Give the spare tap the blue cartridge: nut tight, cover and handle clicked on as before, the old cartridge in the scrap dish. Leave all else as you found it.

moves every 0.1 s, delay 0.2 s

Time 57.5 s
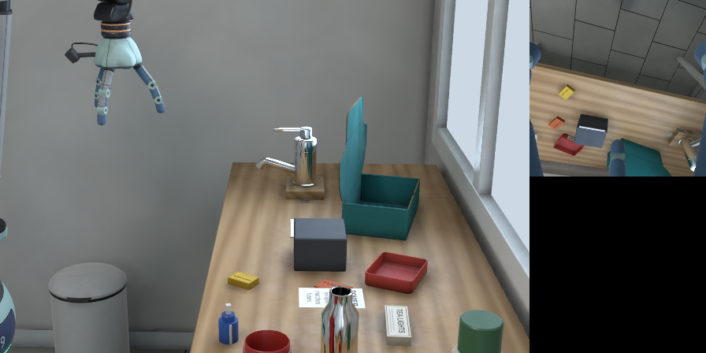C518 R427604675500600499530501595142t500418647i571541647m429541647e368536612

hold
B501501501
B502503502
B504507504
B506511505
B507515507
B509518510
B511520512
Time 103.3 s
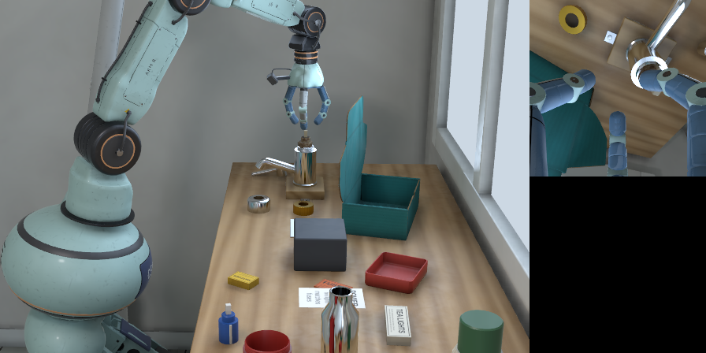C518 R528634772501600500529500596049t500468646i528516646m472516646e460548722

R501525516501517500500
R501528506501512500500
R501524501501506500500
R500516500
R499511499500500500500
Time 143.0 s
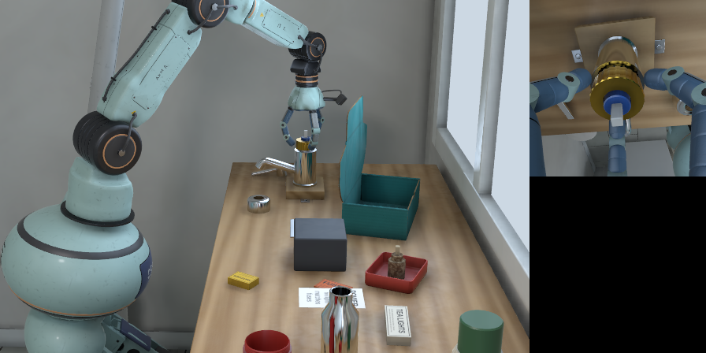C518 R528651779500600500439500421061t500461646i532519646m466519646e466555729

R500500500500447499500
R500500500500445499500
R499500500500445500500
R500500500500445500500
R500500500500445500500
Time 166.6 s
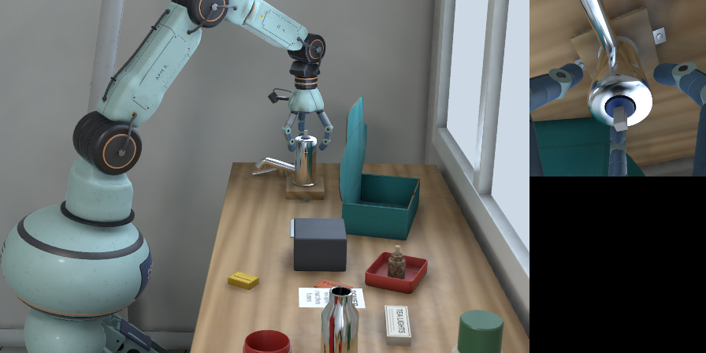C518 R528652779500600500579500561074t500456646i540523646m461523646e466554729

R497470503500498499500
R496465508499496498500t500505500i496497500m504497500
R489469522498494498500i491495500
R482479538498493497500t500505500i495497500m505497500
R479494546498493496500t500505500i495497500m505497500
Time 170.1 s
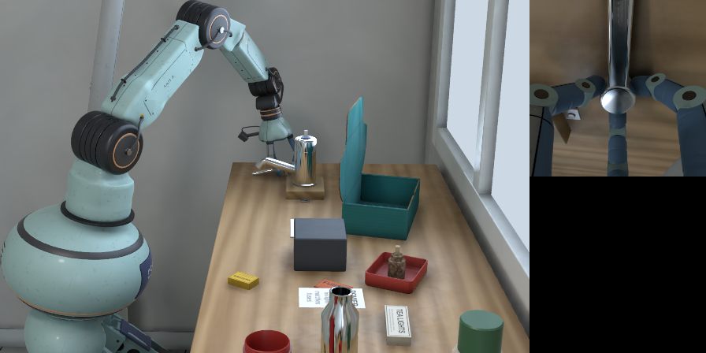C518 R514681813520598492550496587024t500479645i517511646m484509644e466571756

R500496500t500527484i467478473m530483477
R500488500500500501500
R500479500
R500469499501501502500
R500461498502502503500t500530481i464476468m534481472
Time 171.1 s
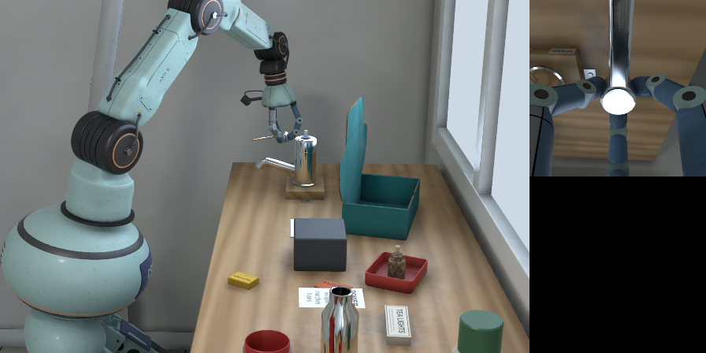C518 R516651810513599496553496585023t500480645i517511645m486509644e462559745

R514460470502502505500
R517472462502502504500
R519484457501502504500
R519495458501502504500
R517504463501502503500
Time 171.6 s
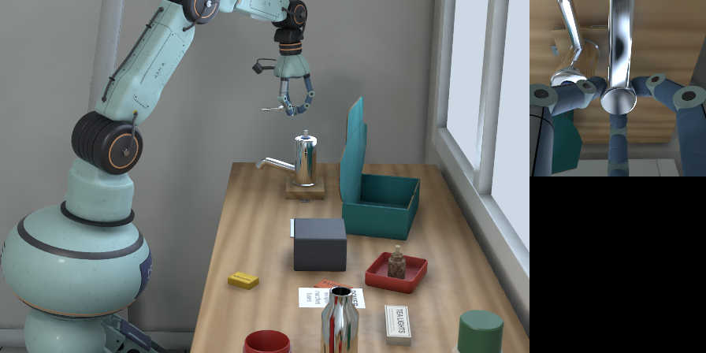C518 R523632792505600499557498582023t500480645i517511645m486509644e461552732

R512510473501502503500
R507514483
R503510493
R501503498
Rt500536474i459471456m539477462
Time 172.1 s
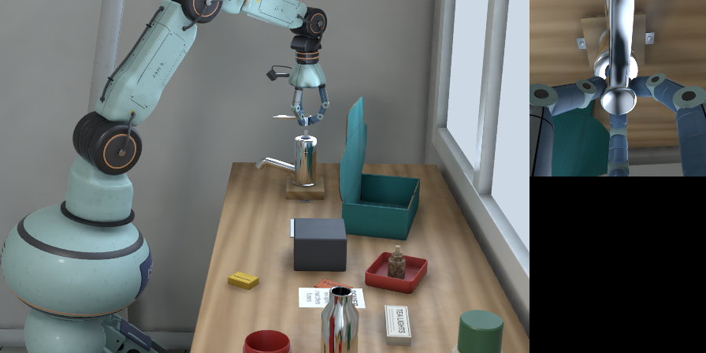C518 R529637780500600501559499581023t500480645i517511645m486509644e463552727

hold
R500501500500500501500
R500505500500499502500
R501509500500497503500
R501509500
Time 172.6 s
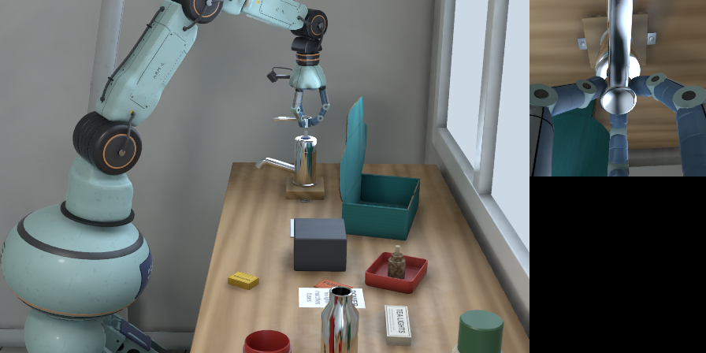C518 R529638779499600500558500581023t500480645i517511645m486509644e464552727

R500506500
R499505500i458471455m538476463
R499506500
R500504500
hold
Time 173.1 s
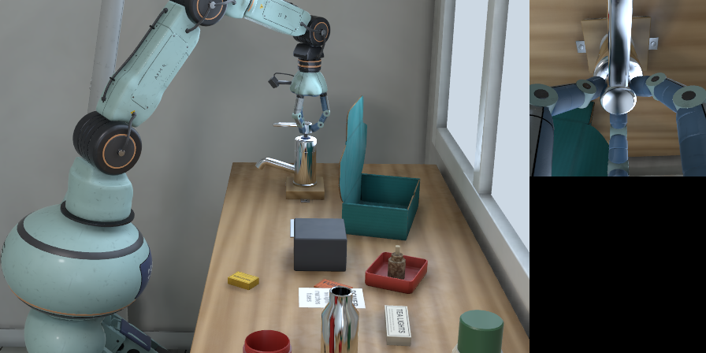C518 R529642779497600500557501582023t500480645i517511645m485509644e465554728

hold
R500503500
R500506500
R500507500
R500507500
R500508500m538477464
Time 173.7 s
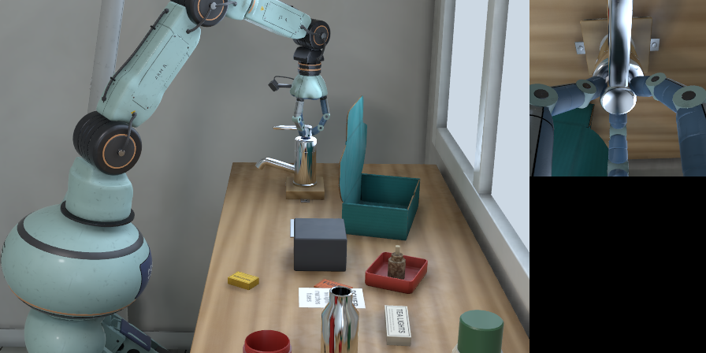C518 R529644779497600500557501582023t500480645i517511645m486509644e466554728

R500512500
R500514500i457474457m539477460
R500516500
R500516500
hold
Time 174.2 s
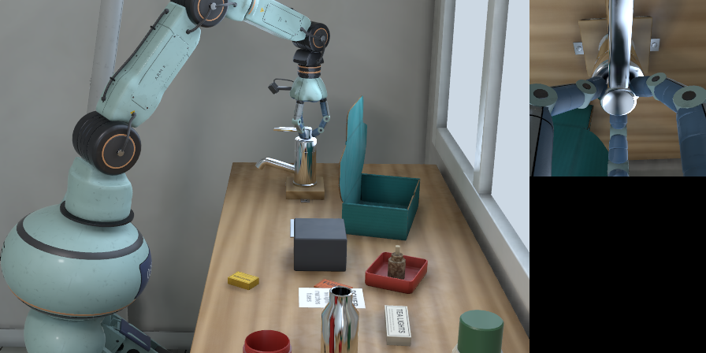C518 R529645779498600501557500582022t500480644i517512645m486510643e466554728

hold
R500511501
R500506501
R500501500
R500498500
R500497500
hold
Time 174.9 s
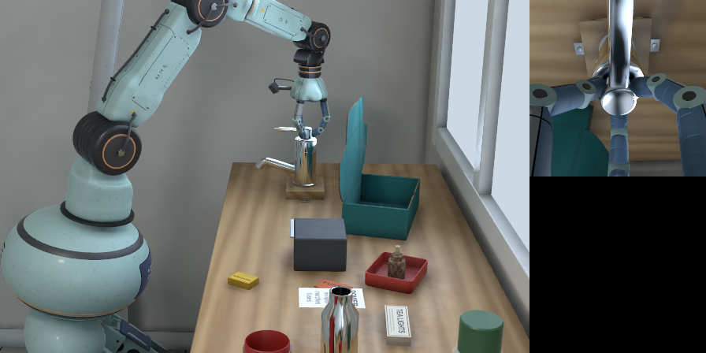C518 R529645779497600500556501583022t500480644i517511645m486510644e466554728

hold
R499499500t500520490i474484483m523486484
R499501500t500501500i499500500m501500500
Rt500498500i501501500m499501500
Rt500496500i503501500m498502500
Rt500489500i510505500m490506500
R500501500t500486501i512506500m486507501
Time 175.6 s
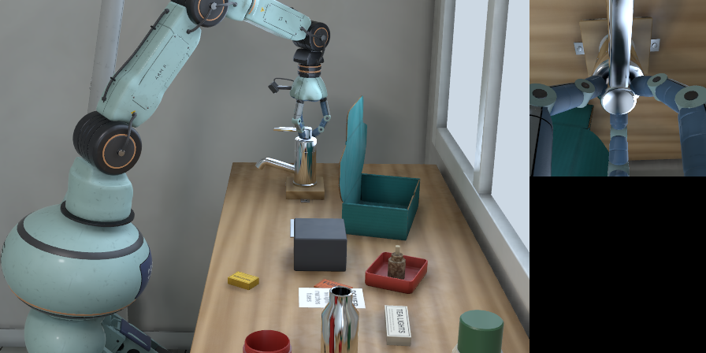C518 R529644779497600501557501582028t500477645i519513646m484511645e466554728

Rt500491502i509504501m488505502
R500499500t500497501
R500496500t500494501i507503501m492504501
R500489500t500492500i507504500m492504500
R499481500i506503500m494503500
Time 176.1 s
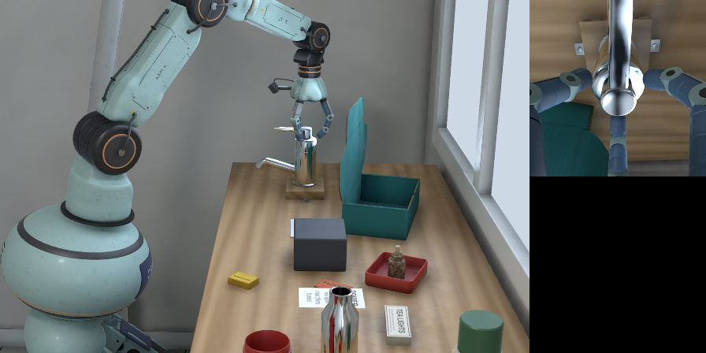C518 R529644779497600500557501582056t500464647i531518647m469518646e466554728

R499474500
R499468500
R499465500
R499467500
R499472500
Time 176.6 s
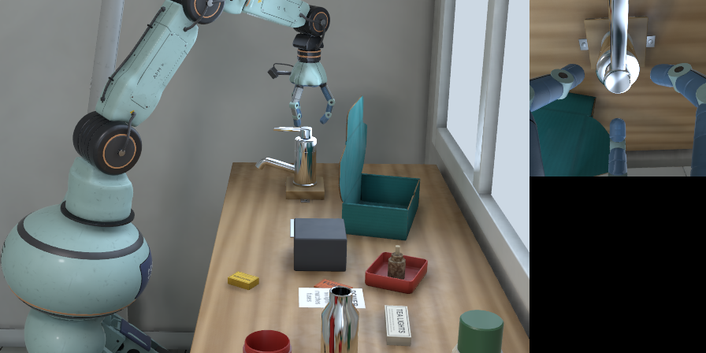C518 R529631779497600501557501582069t500457646i537521647m463521646e463551726

R499479500
R500488500
hold
hold
hold
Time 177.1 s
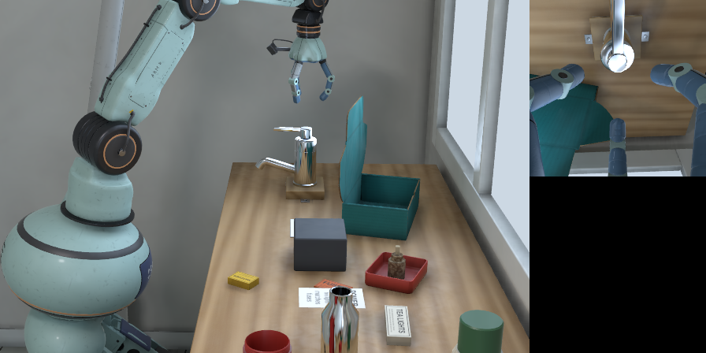C518 R528619779497600500557501582069t500457646i537521647m463521646e462551726

hold
hold
hold
hold
hold
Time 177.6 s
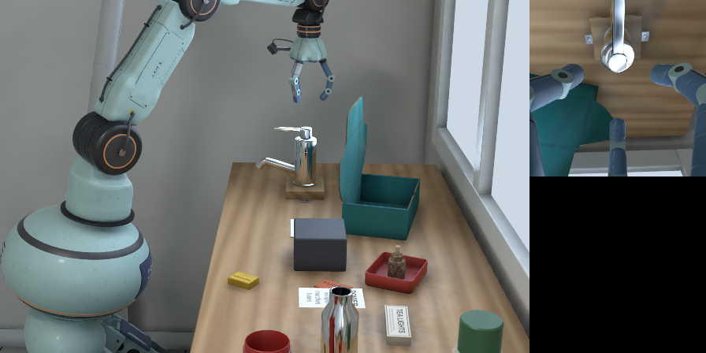C518 R528620779497600500557501582069t500457646i537521647m463521646e462551726

hold
hold
hold
hold
hold
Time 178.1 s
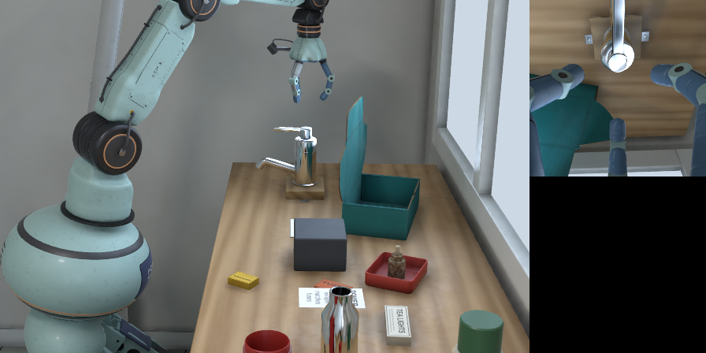C518 R528620779497600500557501582069t500457646i537521647m463521646e462551726

done
